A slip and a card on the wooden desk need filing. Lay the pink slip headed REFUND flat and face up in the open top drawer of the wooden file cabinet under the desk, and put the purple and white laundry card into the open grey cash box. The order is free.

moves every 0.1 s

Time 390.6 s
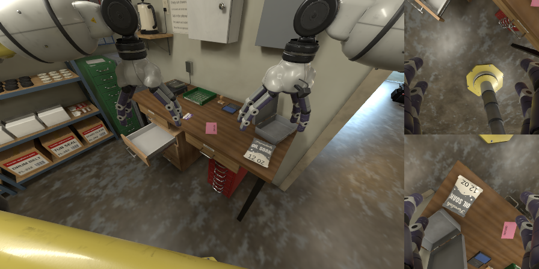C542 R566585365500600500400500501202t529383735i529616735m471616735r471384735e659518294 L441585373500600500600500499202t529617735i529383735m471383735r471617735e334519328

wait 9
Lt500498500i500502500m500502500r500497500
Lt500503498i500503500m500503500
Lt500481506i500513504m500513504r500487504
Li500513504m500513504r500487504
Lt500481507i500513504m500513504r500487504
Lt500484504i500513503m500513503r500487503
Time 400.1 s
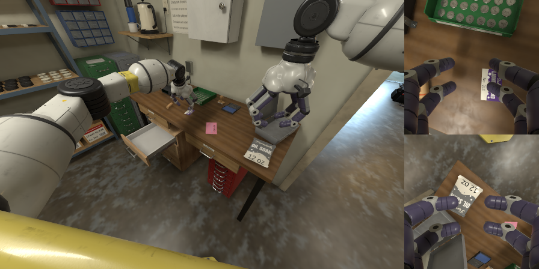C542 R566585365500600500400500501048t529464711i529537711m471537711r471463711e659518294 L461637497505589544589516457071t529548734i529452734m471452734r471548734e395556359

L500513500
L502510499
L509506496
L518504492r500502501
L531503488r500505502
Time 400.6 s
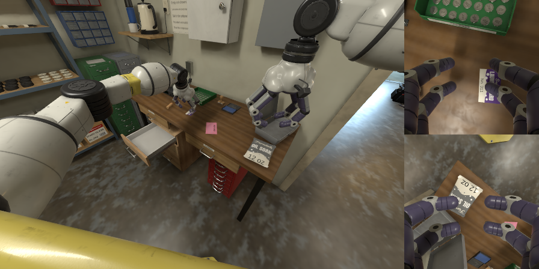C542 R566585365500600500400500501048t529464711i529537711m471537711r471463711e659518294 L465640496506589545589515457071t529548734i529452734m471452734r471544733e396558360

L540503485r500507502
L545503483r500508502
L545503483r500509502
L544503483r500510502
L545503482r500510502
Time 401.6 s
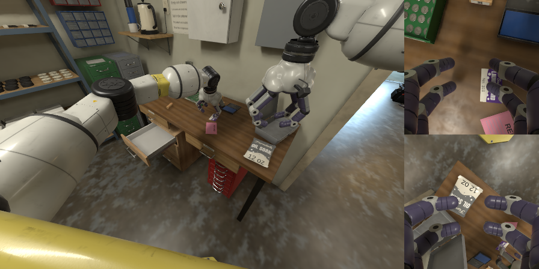C542 R566585365500600500400500501048t529464711i529537711m471537711r471463711e659518294 L511639478506589544589515458071t529548734i529452734m471452734r471548734e421556360

L542505479r500510502
L541505475501500500500
L538505471e517494497
L528505465
L519505459r500511502
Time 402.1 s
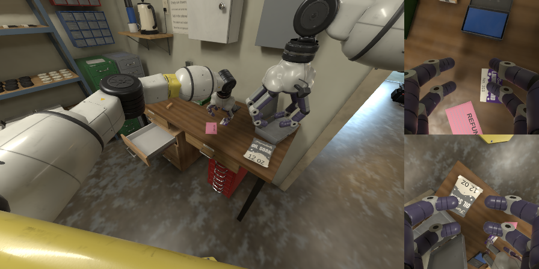C542 R566585365500600500400500501048t529464711i529537711m471537711r471463711e659518294 L531639462506589545590515458071t529548734i529452734m471452734r471548735e430553358

L511505455
L506506453
L503506453
L503506456
L502506473
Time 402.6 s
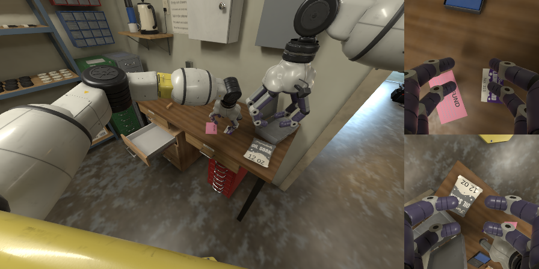C542 R566584365500600500400500501048t529464711i529537711m471537711r471463711e660518294 L534639438507588547590515458071t529548734i529452734m471452734r471550735e420547359

Lr500507501
hold
hold
L500498499499500502500r500506502
L500491499498499501500r500505502
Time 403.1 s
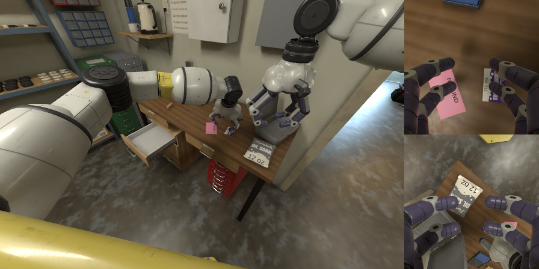C542 R566585365500600500400500501048t529464711i529537711m471537711r471463711e659518294 L534638437506590544590515458071t529548734i529452734m471452734r471555736e420546359

L500482500494495500500r500501501
L497476501490492499500r500494499
L490482501488491498500r500493498
L482492501488490498500
L476498501488489499500
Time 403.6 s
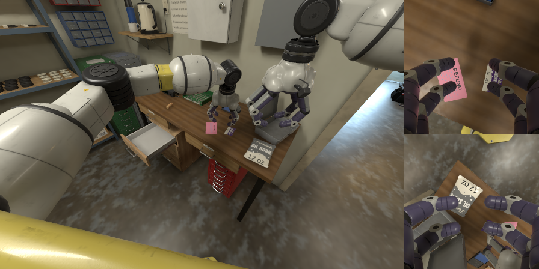C542 R566585365500600500400500501048t529464711i529537711m471537711r471463711e659518294 L530631437504596529595505469071t529548734i529452734m471452734r471550735e422545358

L474498501487489500500
L474499500487490500500
L474500500488490500500
L473501500488489501500
L476500500489490502500
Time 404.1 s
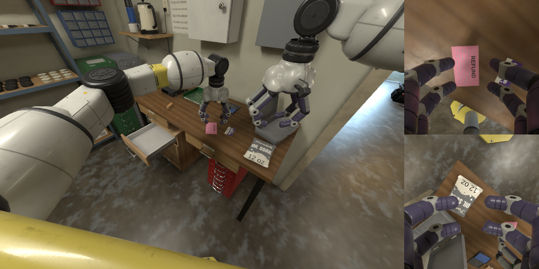C542 R566584365500600500400500501048t529464711i529537711m471537711r471463711e659518294 L516630436502600507599499488071t529548734i529452734m471452734r471549734e420548359

L485500500493494502500
L495500499
hold
L500500500
L500503500500500501500
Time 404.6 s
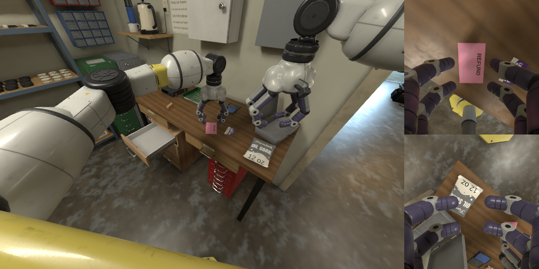C542 R566585365500600500400500501048t529464711i529537711m471537711r471463711e659518294 L511630435500600501600500494071t529548734i529452734m471452734r471549734e421548359

L500515500
L500527500
L500530500
L500525499
L500517499
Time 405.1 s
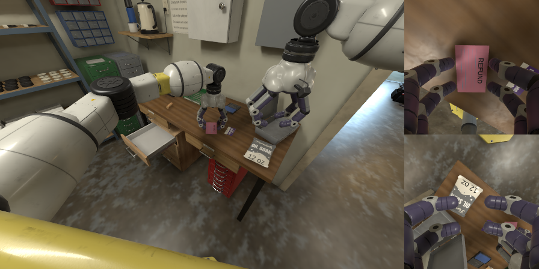C542 R566585365500600500400500501048t529464711i529537711m471537711r471463711e659518294 L512642435500600500600500494071t529548734i529452734m471452734r471549734e421555359

L500511500
L500506500
hold
hold
L500506500t500499499i500502500m500501500r500498500
L500508500t500496499i500506499m500506499r500493499
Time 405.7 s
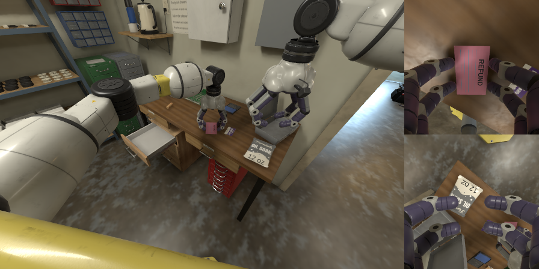C542 R566584365500600500400500501048t529464711i529537711m471537711r471463711e659518294 L512645435500600500600500494070t529548734i529452734m471452734r471549734e421556360

L500510500t500492499i500511498m500511498r500488498
Lt500491498i500514497m500514497r500485497
L500510500
Li500506498m500506498r500494498
Lt500498499r500495498
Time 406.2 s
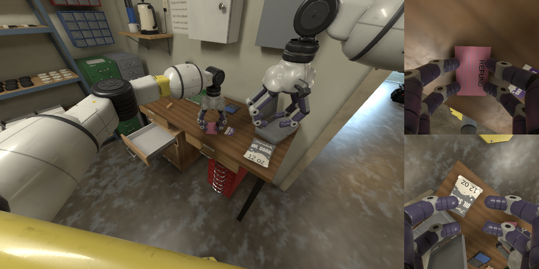C542 R566584365500600500400500501048t529464711i529537711m471537711r471463711e659518294 L512645435500600500600500494050t529539732i529463731m471463731r471539731e421557360

hold
Lt500499499i500503499r500495498
Lt500500499i500502499m500503499
L500507500m500502499r500495499
L500503500i500501499r500495499
L500498500i500501499m500502499
L499491500r500496499
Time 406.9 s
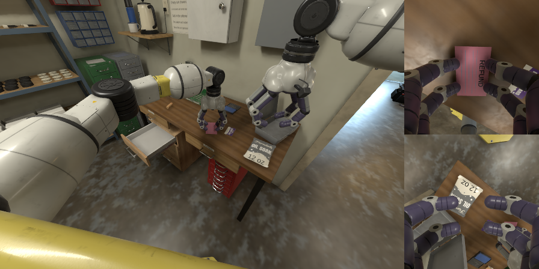C542 R566585365500600500400500501048t529464711i529537711m471537711r471463711e659518294 L512645435500600500600500494049t529539730i529463730m471463730r471540730e421556359

L500481500m500501499
L500467500
L500460500
L500473500
L500493499
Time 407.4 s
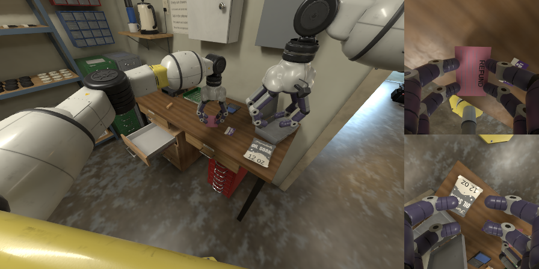C542 R566584365500600500400500501048t529464711i529537711m471537711r471463711e659518294 L511630435500600501600500494050t529539730i529463730m471462730r471539730e421549359

L500502500
hold
L498499500500498500500i500501499
L485500503500492500500
L470501506500485500500
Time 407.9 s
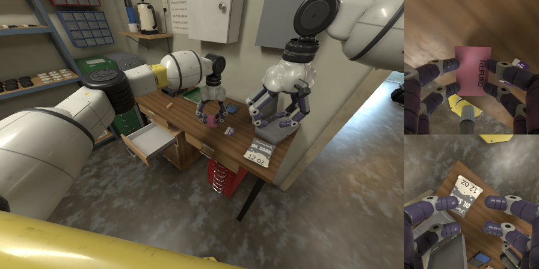C542 R566585365500600500400500501048t529464711i529537711m471537711r471463711e659518294 L509630436500600501600500499050t529539730i529463729m471462730r471539730e419549359

L462501507500482499500r500497498
L461500507500481498500e462495501
L462500507499481499500t500501499
L463500508499482499500m500502499
L463502508499482499500
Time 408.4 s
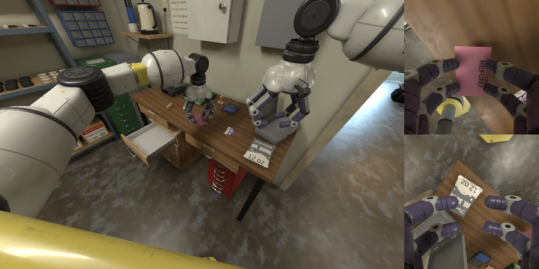C542 R566585365500600500400500501048t529464711i529537711m471537711r471463711e659518294 L489631439501600502594498534050t529539729i529463729m471462729r471539729e400547359

L462502507500482499500
L462502507500482500500i500501499m500502499
L463503507499482500500
L464503507499482499500
L463504507499482499500r500496498
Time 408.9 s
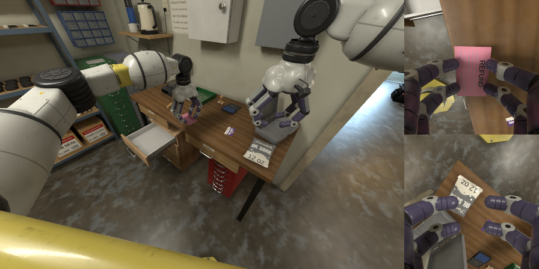C542 R566585365500600500400500501048t529464711i529537711m471537711r471463711e659518294 L468632443502600502576497565051t529540729i529463729m471462729r471540729e383548357

L463503507499482500500t500499499
L464503507500482500500m500502499
L465503507500483499500i500502499
L464503507500482499500
L463503507500481499500
